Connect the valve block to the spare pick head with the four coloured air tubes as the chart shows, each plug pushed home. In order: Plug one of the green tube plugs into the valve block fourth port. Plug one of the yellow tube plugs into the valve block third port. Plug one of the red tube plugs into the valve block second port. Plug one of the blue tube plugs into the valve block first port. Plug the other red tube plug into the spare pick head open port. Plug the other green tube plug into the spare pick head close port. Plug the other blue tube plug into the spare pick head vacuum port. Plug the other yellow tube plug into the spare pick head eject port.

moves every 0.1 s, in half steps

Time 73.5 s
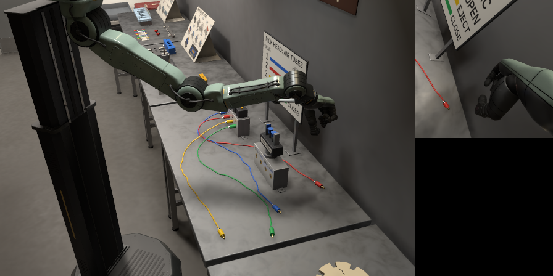C532 R596685551528595484561495579015t522532629i523581631m508552589r486548579e483644554

R517518485496490501500
R506516492498494499500
R501508498
R500502500500500500500
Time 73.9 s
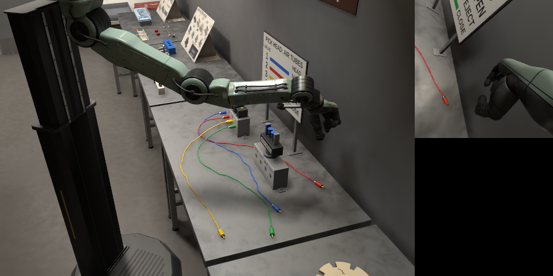C532 R598688549529594483557497582015t522532629i523581631m508552589r486548579e486638553

hold
hold
R500504500
R500510500e500510500
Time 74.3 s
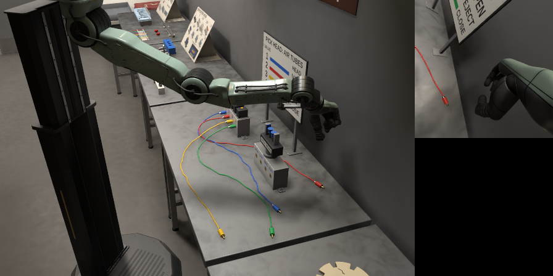C532 R598689549528595484557497582015t522532629i523581631m508552589r486548579e486638553

R500520500e500522500
R500530500e500534500
R500540500e500540500
R500548500e500542500
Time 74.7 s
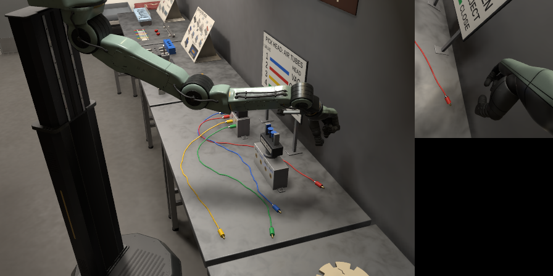C532 R598695549528595484557497582015t522532629i523581631m508552589r486548579e486644553

R500552500e500542500
R500546500e500542500
R498540501e500542500
R500540500e500540500
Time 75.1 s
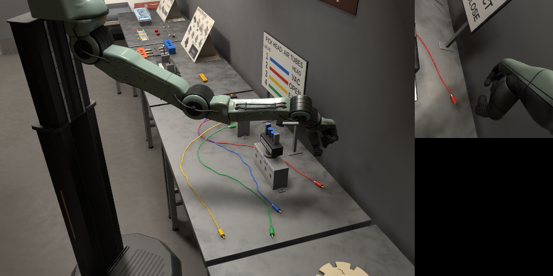C532 R598706549528595484557497582015t522532629i523581631m508552589r486548579e486654553

R500542500e500540500
R500538500e500540500
R500538500e500540500
R500540500e500542500
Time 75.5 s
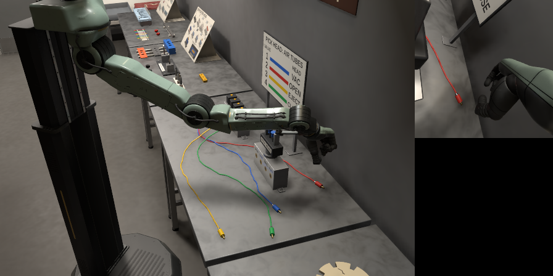C532 R598715549528595484557497582015t522532629i523581631m508552589r486548579e486663553

R500540500e500544500
R500542500e500544500
R500544500e500544500
R500542500e500544500
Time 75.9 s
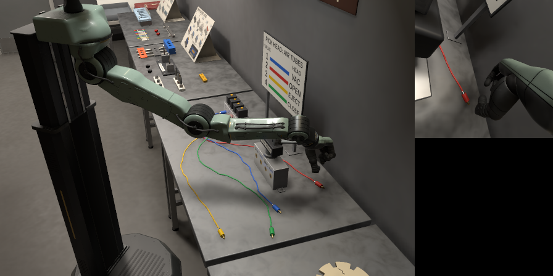C532 R598725549528595484557497582015t522532629i523581631m508552589r486548579e486672553

R498544501e500544500
R498542501e500540500
R500538500e500538500
R500530500e500538500
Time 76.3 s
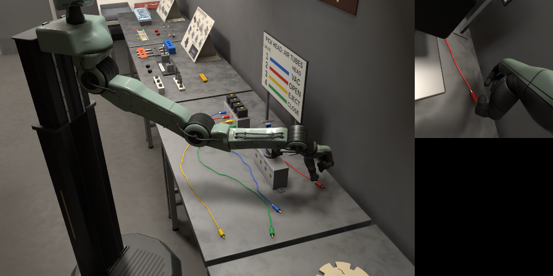C532 R598734549528595484557497582015t522532629i523581631m508552589r486548579e486682553

R500522500e500536500
R500512500e500520500
Re500504500
hold
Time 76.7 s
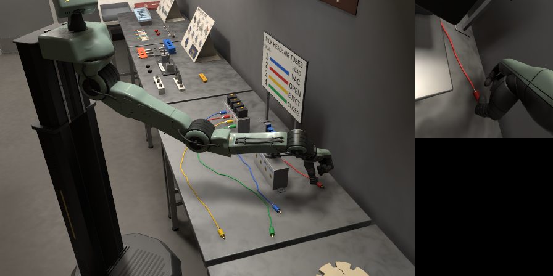C532 R598737549528594484557497582015t522532629i523581631m508552589r486548579e486686553

hold
hold
R501510498
R503518495
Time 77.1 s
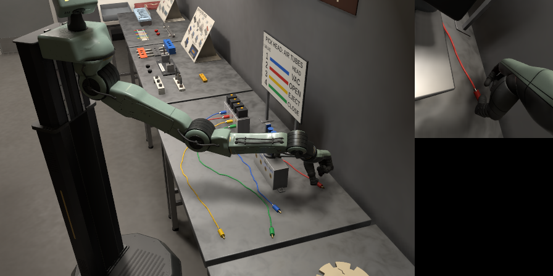C532 R599738549528595484557497582015t522532629i523581631m508552589r486548579e486686553

R504526491
R504534491
R503530495
R501520498
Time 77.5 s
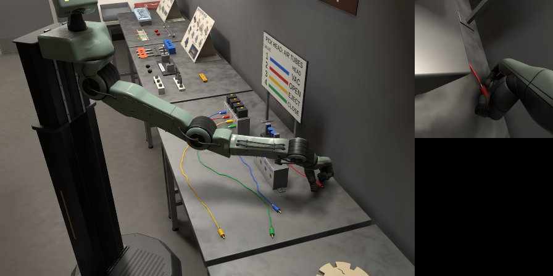C532 R599745547528595484557497582015t522532629i523580630m508552589r486548579e487683552

R500510500
R498506501
hold
hold
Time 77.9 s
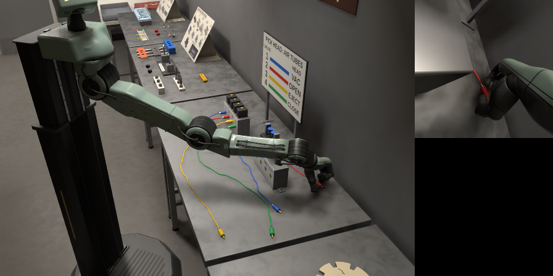C532 R599745547528594484557497582015t522532628i523580630m508552589r486548579e487683551

Rt500503500i500497500
Rt500504500i500495500
hold
Rt500503500i500496500
Ri500496501
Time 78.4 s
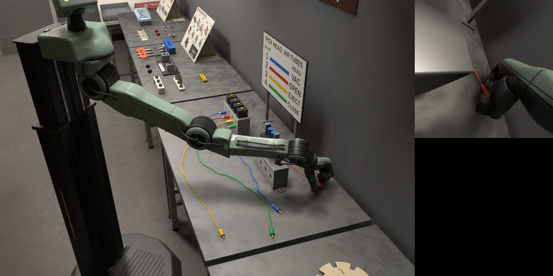C532 R599745547528594484557497582008t522536628i524576630m508552589r486548579e487683551

Ri500496501
Rt500502500i500496501
Rt501500500i500501500
Rt501501499i500498499
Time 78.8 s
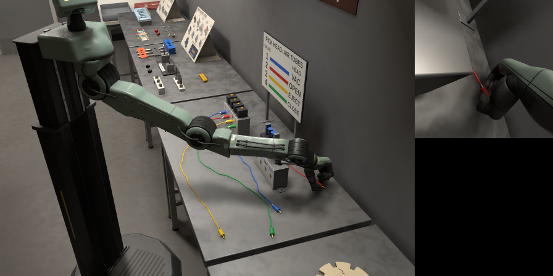C532 R599745547529594484557497582005t522538629i524573630m508552589r486548579e487683552

Rt501505498i501495498m500500497r500500497
Rt501507497i501492497m500500496
Rm500500496r501500496
R498498501t501508497i501494498m500500496r500500496
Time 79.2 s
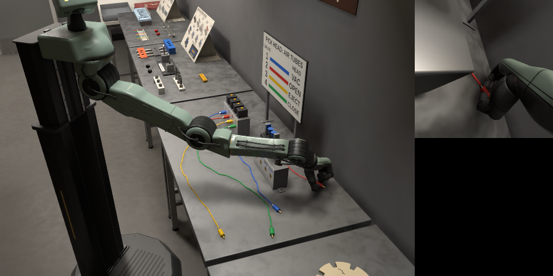C532 R599745547528594484557497582002t522539628i525570629m508552585r486548576e487683551

R500486500m500500496
R500474500t501505498i500496499m500500496r500500497
R500470500t501503499i500498500m500500496r500501497
R500478500m500500496r500501497
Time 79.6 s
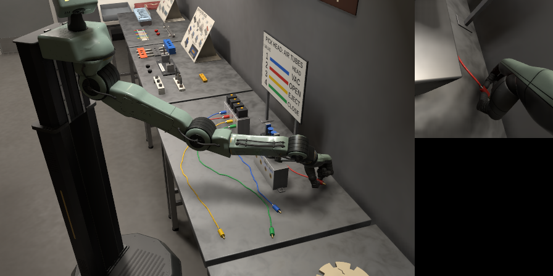C532 R599741547528594484557497582002t522539628i524570630m508552580r486549572e487684552

R500488500m500501497r500501497
Rr500501498
hold
Rm500501500r500502499
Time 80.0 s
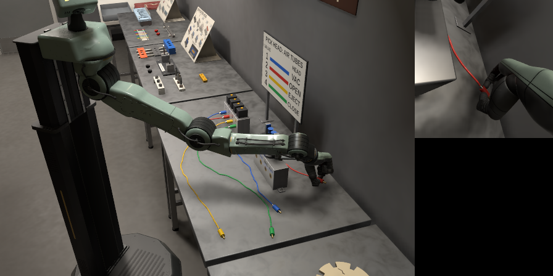C532 R599739547528595484557497582003t522539628i524570630m508553577r486550569e487684552

R499498496
R496500487
R490500472
R483502453
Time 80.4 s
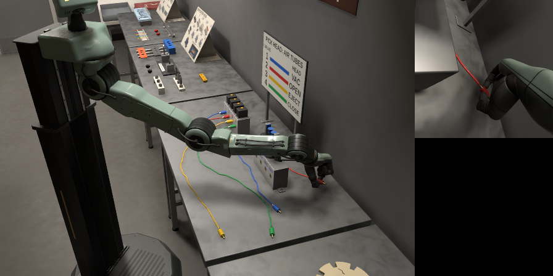C532 R598739544528594484557497582004t522539628i524570630m508554577r486552568e486684550

R478502436
R474502422
R474506424
R476516438500498500500
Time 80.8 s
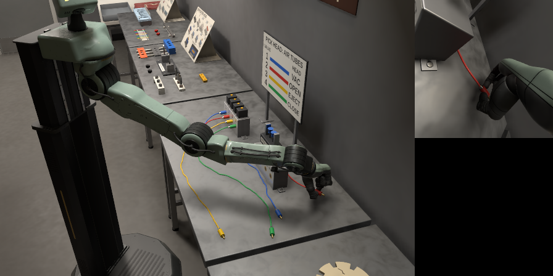C532 R593740528529594484557497582004t522539628i524570630m508554577r486552568e483684542

R485522461
R493524483
R499518496
R500508500
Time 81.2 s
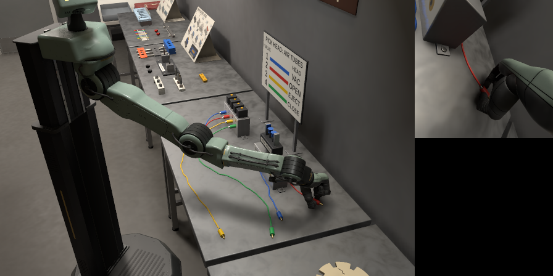C532 R591745523529594484556497583004t522539628i524570630m508554577r486552568e483682539

hold
hold
R500500500t500502499i500498499
Rt500501500i500499500
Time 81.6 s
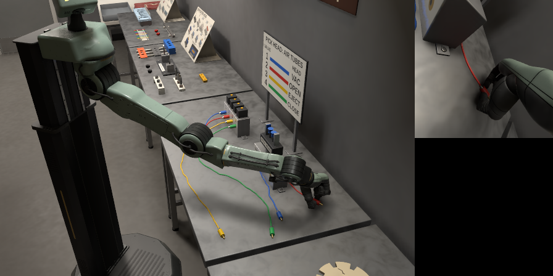C532 R591745523529594484556497583004t522539628i524570630m508554577r486552568e483682539

Rt500499500i500501500
hold
R500500500t500499500i500501500
R500498500t500499500i500501500
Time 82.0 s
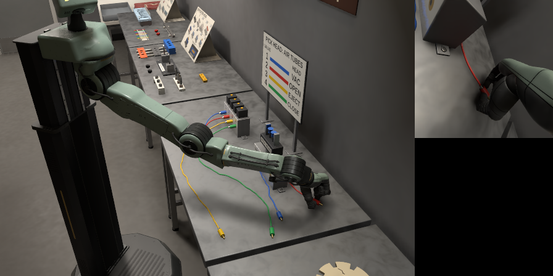C532 R591745523529594484556497583006t522538628i524572630m508554577r486552568e483682539

R500490500t500497500i499503500
R500482500t500493501i499508500m500499504r500499503
R498480501496504493500m500499507r500498507
R497482503490506488500t500498500m500500507r500497508
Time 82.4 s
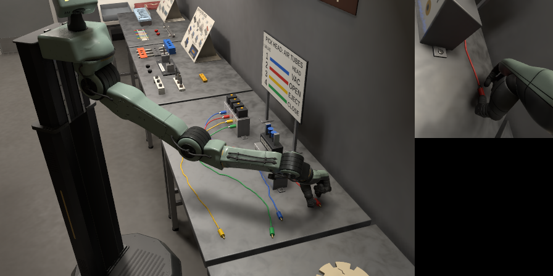C532 R590741523531593481558497582016t522531629i523579630m508553583r486550573e481687540

R495488505488506487500m500500507r500499506
R497490505484508482500m499500505r500499504
R493494506483510478500r500500503
R491494507481510476500m500500502
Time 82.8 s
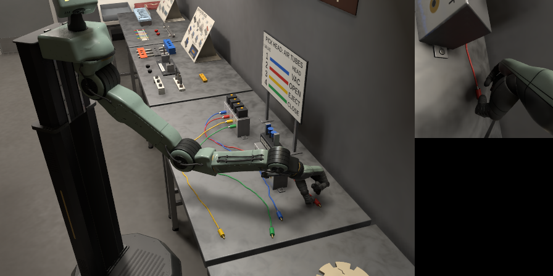C532 R590738523543585468563498578015t522532629i523580630m508553588r486548579e473702546

R493492506479512477500
R495494505481510478500
R497496505484508482500
R497498503490506486500
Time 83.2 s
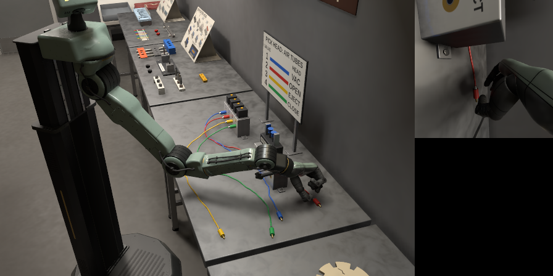C532 R589736524552573455568498574015t522532629i523580630m508553589r486549579e464714552

R498498501493504491500
R498498501
hold
hold
R500502500
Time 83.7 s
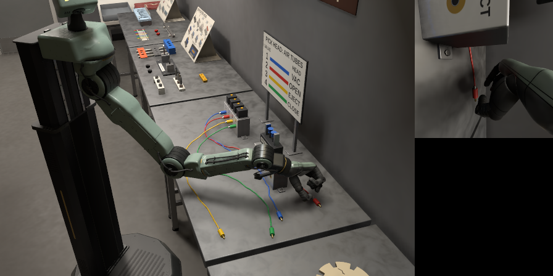C532 R589736524553570453568497573015t522532629i523580630m508553589r486549579e462716554

R502504499500502500500
R503508497499506498500
R507512496500512500500
R511518495500518500500
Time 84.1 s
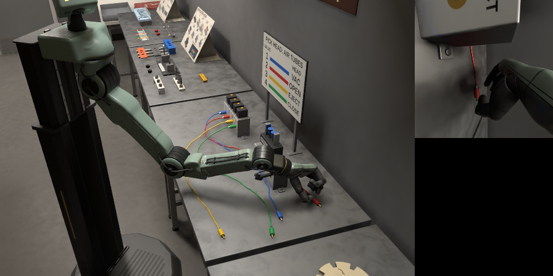C532 R590738523551570450572497569015t522532629i523580630m508553589r486549579e462716555

R512522492500520500500
R509524493500518500500
R505522496498512499500
R501520498
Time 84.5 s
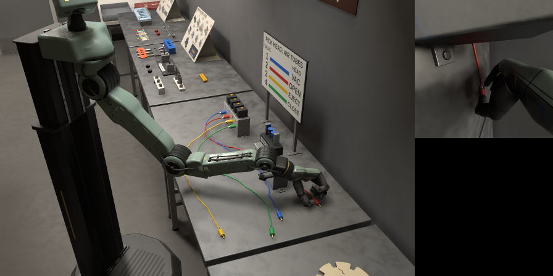C532 R592743522544570444580497560015t522532629i523580630m508553589r486549579e463716557

R499512498
hold
hold
Rt501503500i500497500
Rt501504500i500496500
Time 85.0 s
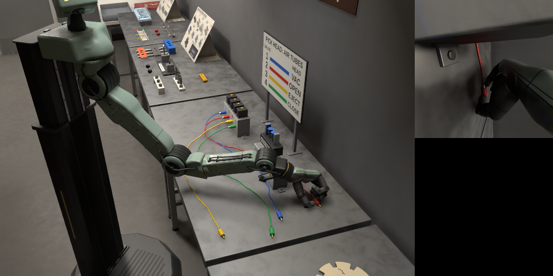C532 R592744521544570443580497559013t521534628i523579630m508553589r486549579e463716557

Ri500496500
Rt501503501i501496501
Ri501496501
Rt501502500i501495500
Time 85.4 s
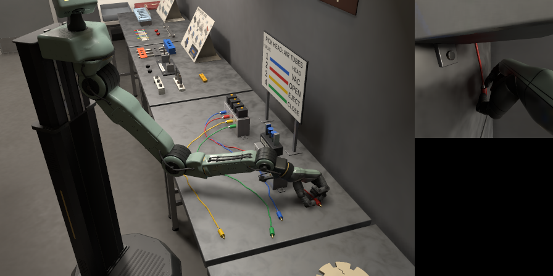C532 R592743521544569443580497559007t522537629i524575631m508553589r486549579e463716557

R498506499501500502500t500502500i500495500
Rt500503500i500495500
Ri500495500
Rt500500499i500498499
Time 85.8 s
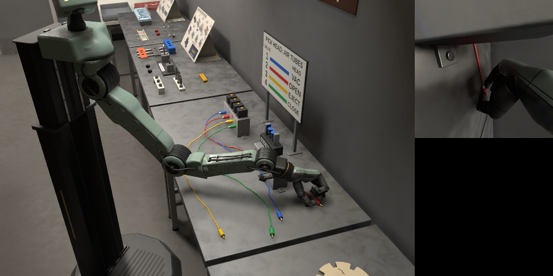C532 R592743522544570444581497559004t522539629i524571631m508553589r486549579e463716557

R499508498t501503497i501496497m500500497r500500498
Rt501507496i501493496m500499496r500500496
R498500501
R498486501t501508497i501493498m500500496r500500497
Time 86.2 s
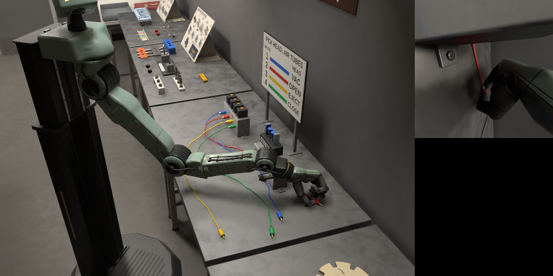C532 R591743522544570444581497559002t522539628i524569629m508552586r486549575e463716557

R500474500t501507497i501494498m500500496r500500497
R499468498t501504498i501497499m500500496r500500497
R499476498t501504499m500500496r500501497
Rm500500496r500501497
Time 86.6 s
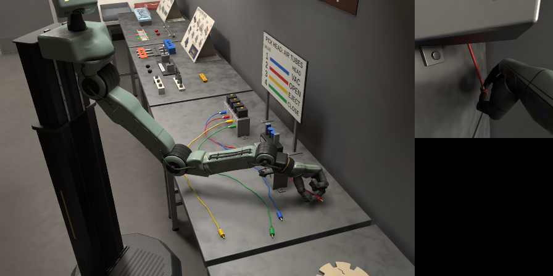C532 R591738521544570444580497559002t522539628i525569630m508552580r486549572e464715557

Ri500497499r500501497
Rm500501498
Rt501504498r500501498
R500496500
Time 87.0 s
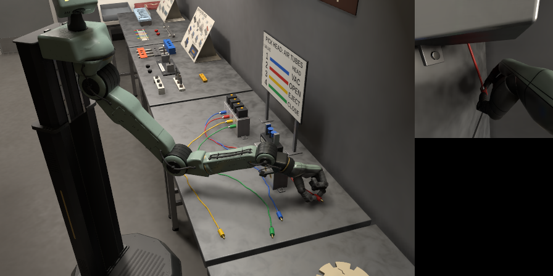C532 R592738521544570444581497559003t522539629i524569630m508553577r486551569e464715557

R500488500e500490500
R500474500e500476500
R500462500e500464500
R500454500e500458500
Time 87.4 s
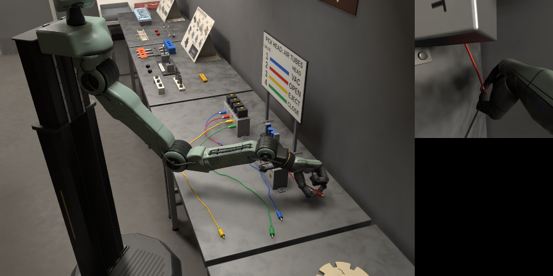C532 R592731521544570444580497559003t522539629i524569630m508553577r486551568e464711557

R500450500e502456499
R500452500e502458499
R500460500e500460500
R500460500e500460500
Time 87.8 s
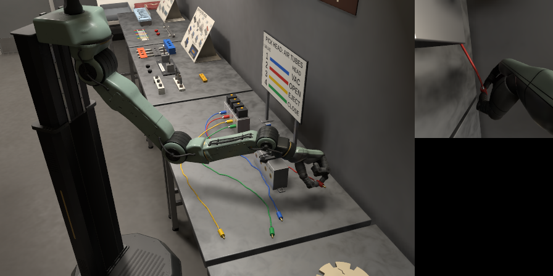C532 R592721521544570444581497559003t522539629i524569630m508553577r486551568e464701556

R500462500e500460500
R500462500e500460500
R498460501e498460501
R498458501e500460500
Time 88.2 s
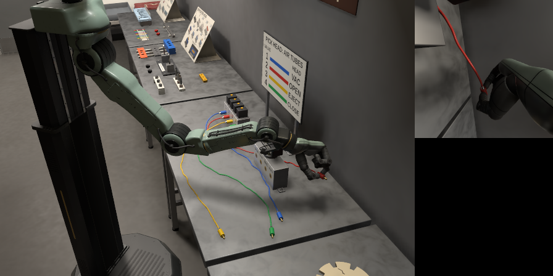C532 R592712521544570444580497559003t522539629i524569630m508553577r486551568e464692557

R500460500e500460500
R500460500e500460500
R500458500e500460500
R500462500e500460500
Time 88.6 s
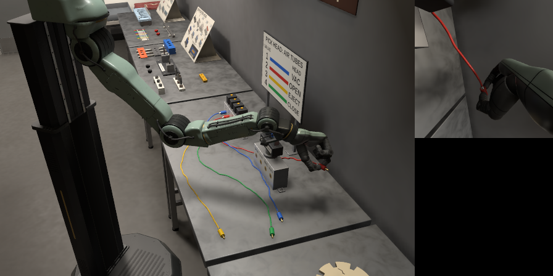C532 R592703521544570444581497559003t522539629i524569630m508553577r486551568e464683557

R500466500e500460500
R500472500e498462501
R500482500e498474501
hold
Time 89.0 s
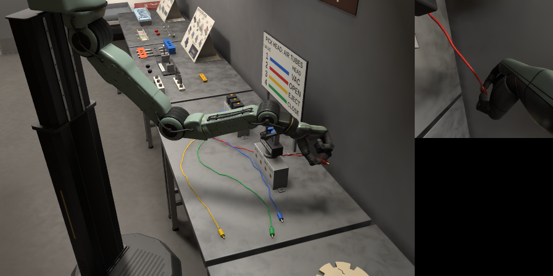C532 R592698521544570444581497559003t522539629i524569630m508553577r486551568e464675557

hold
hold
hold
hold
hold
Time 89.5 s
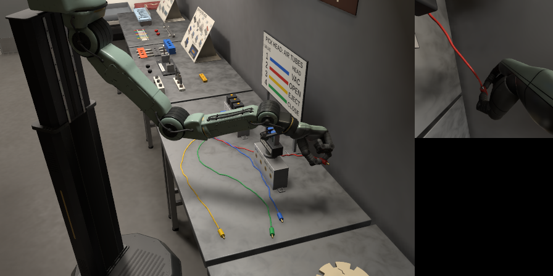C532 R592698521544570444581497559003t522539629i524569630m508553577r486551568e464675557

hold
hold
hold
Ri500498500
hold
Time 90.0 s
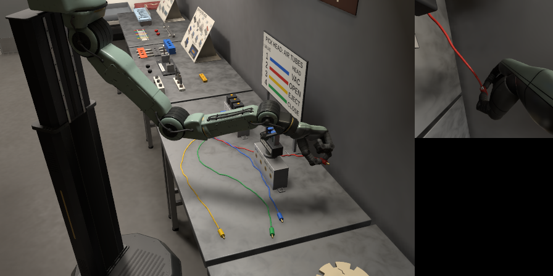C532 R592698521544570444581497559003t522539628i524570631m508553577r486551568e464675557

hold
Rt501505498i501496499
hold
Ri501495498
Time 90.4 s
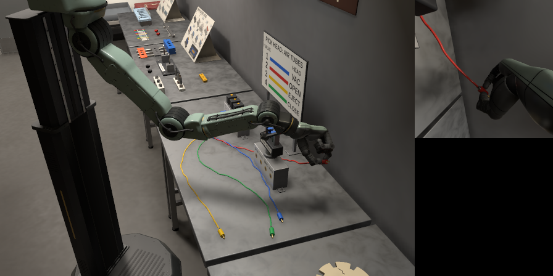C532 R592698521544570444580497559002t523540628i525570632m508553577r486551568e464675557

hold
R499494502
R494486510500498500500
R487476527500494500500
